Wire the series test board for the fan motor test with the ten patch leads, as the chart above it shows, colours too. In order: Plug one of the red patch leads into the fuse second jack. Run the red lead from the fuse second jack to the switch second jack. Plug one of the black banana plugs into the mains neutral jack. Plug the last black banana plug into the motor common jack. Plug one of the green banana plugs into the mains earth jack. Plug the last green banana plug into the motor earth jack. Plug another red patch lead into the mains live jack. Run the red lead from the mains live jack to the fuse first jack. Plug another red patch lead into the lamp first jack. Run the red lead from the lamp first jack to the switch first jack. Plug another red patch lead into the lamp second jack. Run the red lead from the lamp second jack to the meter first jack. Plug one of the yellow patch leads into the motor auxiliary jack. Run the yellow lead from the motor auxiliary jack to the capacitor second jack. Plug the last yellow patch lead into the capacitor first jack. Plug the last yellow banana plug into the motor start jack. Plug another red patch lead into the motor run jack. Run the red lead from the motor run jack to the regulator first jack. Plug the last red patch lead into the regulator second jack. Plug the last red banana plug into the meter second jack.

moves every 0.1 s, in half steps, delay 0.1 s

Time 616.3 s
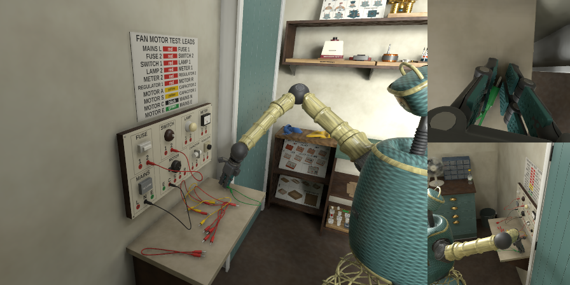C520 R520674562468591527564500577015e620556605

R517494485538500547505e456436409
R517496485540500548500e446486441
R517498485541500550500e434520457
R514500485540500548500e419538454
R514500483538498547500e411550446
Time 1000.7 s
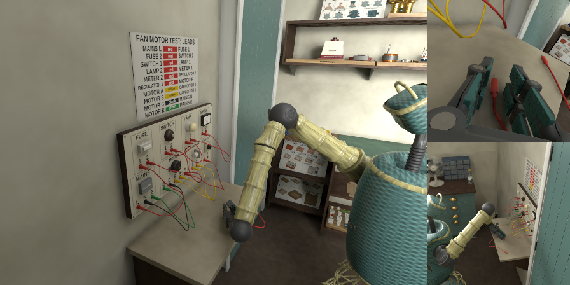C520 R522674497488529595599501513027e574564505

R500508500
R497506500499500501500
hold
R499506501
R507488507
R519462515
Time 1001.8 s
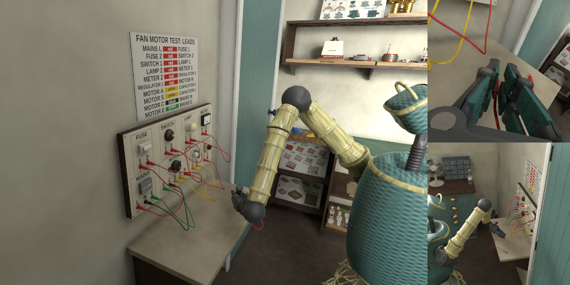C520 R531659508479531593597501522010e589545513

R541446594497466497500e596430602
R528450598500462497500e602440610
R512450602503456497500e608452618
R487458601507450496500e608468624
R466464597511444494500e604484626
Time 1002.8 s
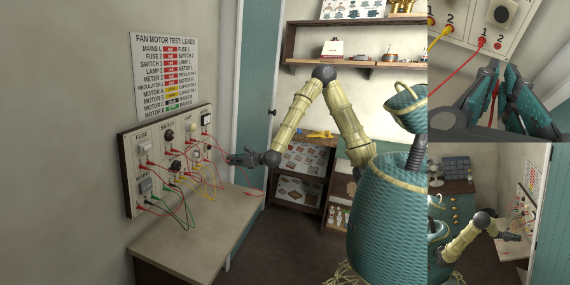C520 R524637558419529552551490585010e636529571

R430496533e478522515
R458496521
hold
hold
hold
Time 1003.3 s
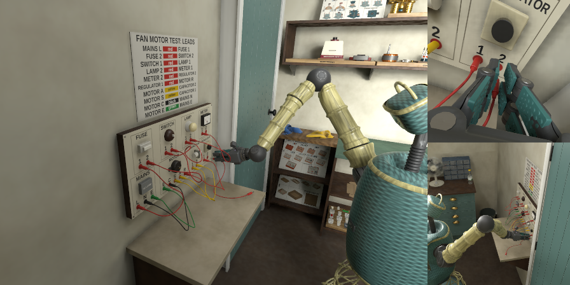C520 R509636566417529547546490588010e633533576

hold
hold
R497498500
hold
hold
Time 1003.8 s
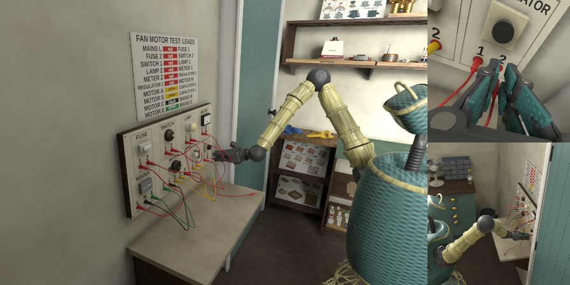C520 R508636566417528547547490588010e632533575

hold
R490502505502502504500
R480502509504506507500
R478502509
R485500505
R490498505
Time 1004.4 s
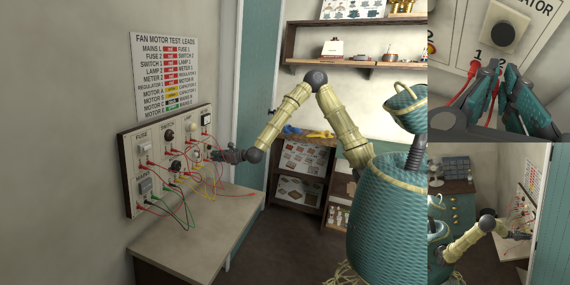C520 R505637568417525550549489586010e628535574

R490498505
R493500504
hold
hold
R496500502503500508500
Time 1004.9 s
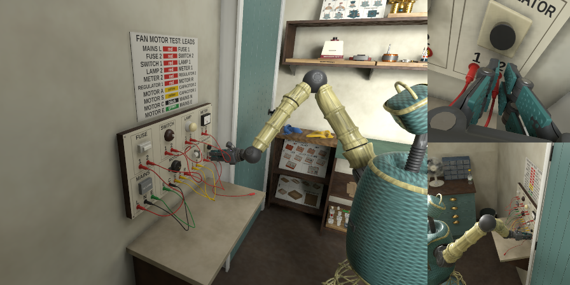C520 R503636569417525550549490586010e628535574

R493500502508498515500
R494500500510498518500
R497500500510498518500e476524513
R493500502507498513500
R490500505
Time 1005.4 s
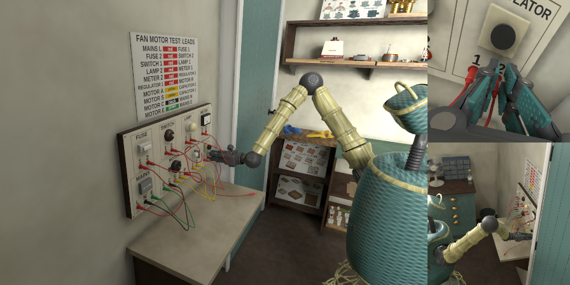C520 R503637569415513551550489586010e623539576

R483498509
R478498512
R476500513
R476502513
R479500511
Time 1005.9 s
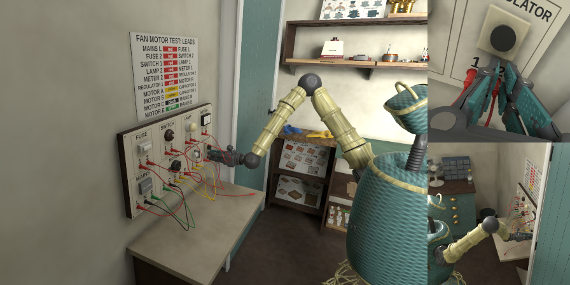C520 R502637570414511550549489586010e622540576

R475500512
hold
hold
R485500508
R490500505502500504513
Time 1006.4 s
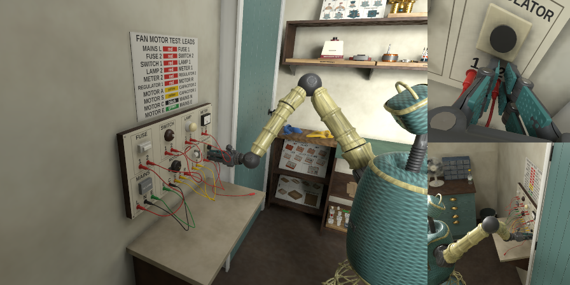C520 R501637570414512550549489586010e622540576

R492500503
hold
hold
hold
hold
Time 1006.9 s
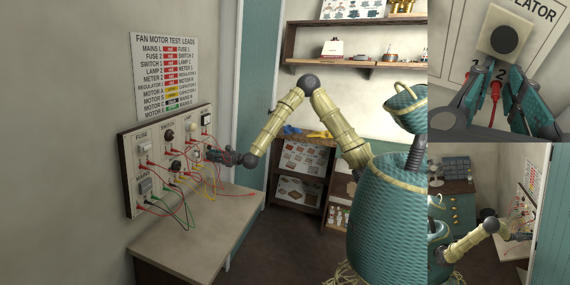C520 R500637570414510550549490586023e621541576

hold
hold
hold
R503500500
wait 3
R522500488
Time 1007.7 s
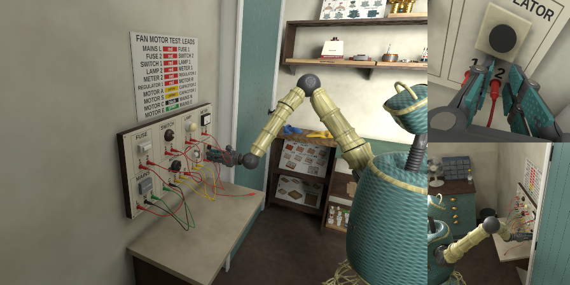C520 R500637571414510550549490586024e621541576

R545498476e519488504
R565496465e526484502
R578496458e530478495
R593498451e532474489
R600496446e531472485
